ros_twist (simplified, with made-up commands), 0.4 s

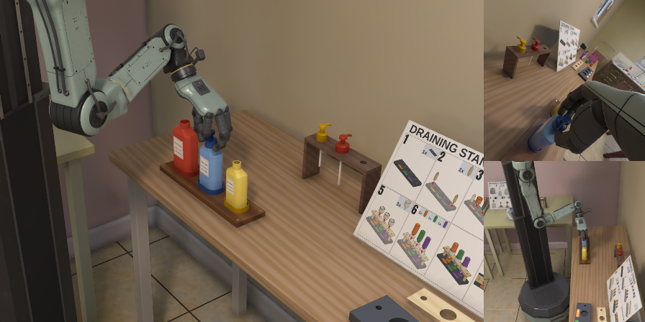R 219 354 159, 0 0 -100, 96 -29 0, 36, tips 17 29 148, 32 81 150, 8 87 150, -13 51 69. Base. Camera 962 -1042 983, -37 79 -49, 90 43 2

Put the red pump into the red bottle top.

twist: {linear: {x: 0.000, y: 0.000, z: 0.000}, angular: {x: 0.00, y: 0.00, z: 0.00}}
gripper: {position: 0.055}
thumb: {thumb_x: 0.000, thumb_y: -0.010, thumb_z: 0.000}
index: {index_x: -0.001, index_y: 0.013, index_z: 0.000}
middle: {middle_x: 0.000, middle_y: 0.008, middle_z: -0.002}
ring: {ring_x: 0.000, ring_y: -0.006, ring_z: 0.016}
cmd_vel: {linear: {x: 0.000, y: 0.000}, angular: {z: 0.000}}
